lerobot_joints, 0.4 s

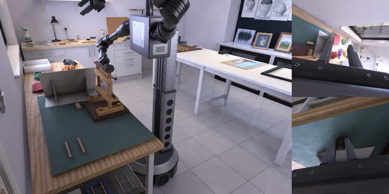R joints 50 46 -104 115 -37 -57 128, 372 -253 35, 34 4 -94, -10 99 0, 23. L joints 135 62 -94 106 -55 23 -4, 551 282 716, 60 -62 -51, 1 -63 78, 38. Torso joints 918. Base. Camera 712 1338 736, -39 -81 -43, -90 43 1
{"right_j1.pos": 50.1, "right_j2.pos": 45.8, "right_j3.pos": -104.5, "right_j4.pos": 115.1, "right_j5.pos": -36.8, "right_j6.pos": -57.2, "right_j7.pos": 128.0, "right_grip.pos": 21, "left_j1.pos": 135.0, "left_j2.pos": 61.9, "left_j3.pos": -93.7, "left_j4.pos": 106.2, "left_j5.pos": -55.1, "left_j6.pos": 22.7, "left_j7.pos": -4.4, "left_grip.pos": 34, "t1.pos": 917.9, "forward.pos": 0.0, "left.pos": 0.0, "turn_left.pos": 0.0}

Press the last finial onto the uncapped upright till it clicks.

{"right_j1.pos": 54.8, "right_j2.pos": 45.9, "right_j3.pos": -103.8, "right_j4.pos": 121.0, "right_j5.pos": -49.8, "right_j6.pos": -57.6, "right_j7.pos": 140.9, "right_grip.pos": 0, "left_j1.pos": 134.9, "left_j2.pos": 61.9, "left_j3.pos": -93.8, "left_j4.pos": 106.3, "left_j5.pos": -55.1, "left_j6.pos": 22.6, "left_j7.pos": -4.4, "left_grip.pos": 34, "t1.pos": 919.0, "forward.pos": 0.0, "left.pos": 0.0, "turn_left.pos": 0.0}
